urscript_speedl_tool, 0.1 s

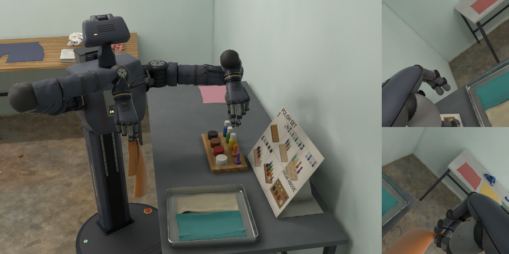R -208 717 1152, 0 100 -2, 29 -2 -96, 0, tips 17 33 124, 24 45 124, 6 44 124, -10 43 56, -22 42 51. L 145 697 1244, 3 99 -10, -16 10 98, 50, tips 15 -14 124, 24 -79 126, 7 -80 125, -10 -40 66, -22 -39 60. Base. Camera 1070, -1 50 86, 100 1 0

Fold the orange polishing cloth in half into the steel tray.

speedl(in_tool([0.095, -0.003, -0.076, -0.08, -0.03, -0.07]), a=5) # right
rq_move(255) # right
set_thumb([0.000, 0.000, 0.000]) # right
set_index([0.000, 0.000, 0.000]) # right
set_middle([0.000, 0.000, 0.000]) # right
set_ring([0.000, 0.000, 0.000]) # right
set_little([0.000, 0.000, 0.000]) # right
speedl(in_tool([0.000, 0.000, 0.000, 0.00, 0.00, 0.00]), a=5) # left
rq_move(121) # left
set_thumb([0.000, 0.000, 0.000]) # left
set_index([0.000, 0.000, 0.000]) # left
set_middle([0.000, 0.000, 0.000]) # left
set_ring([0.000, 0.000, 0.000]) # left
set_little([0.000, 0.000, 0.000]) # left
set_base([0.000, 0.000, 0.00])
